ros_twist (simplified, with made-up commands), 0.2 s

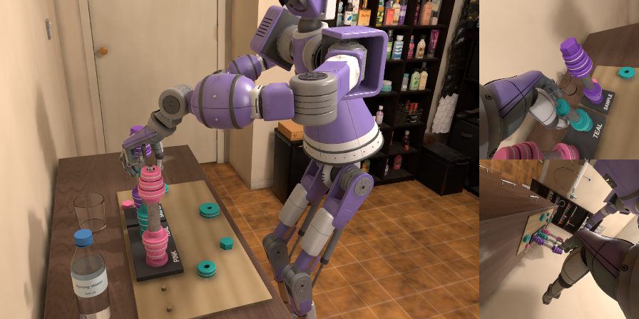R 329 -352 204, 94 30 -15, -30 95 0, 96, tips 15 -12 123, 21 106 124, 4 106 125, -13 107 122. L 579 195 213, 0 0 -100, -82 57 0, 46, tips 15 -16 125, 24 -77 125, 7 -77 125, -10 -42 61. Base. Camera 666 1133 677, -30 -85 -42, -95 32 3

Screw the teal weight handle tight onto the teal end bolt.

right_twist: {linear: {x: 0.000, y: 0.000, z: 0.000}, angular: {x: 0.00, y: 0.00, z: 0.00}}
right_gripper: {position: 0.096}
right_thumb: {thumb_x: 0.000, thumb_y: 0.000, thumb_z: 0.000}
right_index: {index_x: 0.000, index_y: 0.000, index_z: 0.000}
right_middle: {middle_x: 0.000, middle_y: 0.000, middle_z: 0.000}
right_ring: {ring_x: 0.000, ring_y: 0.000, ring_z: 0.000}
left_twist: {linear: {x: -0.001, y: 0.000, z: -0.002}, angular: {x: 0.03, y: 0.01, z: 1.55}}
left_gripper: {position: 0.046}
left_thumb: {thumb_x: 0.000, thumb_y: 0.000, thumb_z: 0.000}
left_index: {index_x: 0.000, index_y: 0.000, index_z: 0.000}
left_middle: {middle_x: 0.000, middle_y: 0.000, middle_z: 0.000}
left_ring: {ring_x: 0.000, ring_y: 0.008, ring_z: 0.021}
cmd_vel: {linear: {x: 0.000, y: 0.000}, angular: {z: 0.00}}
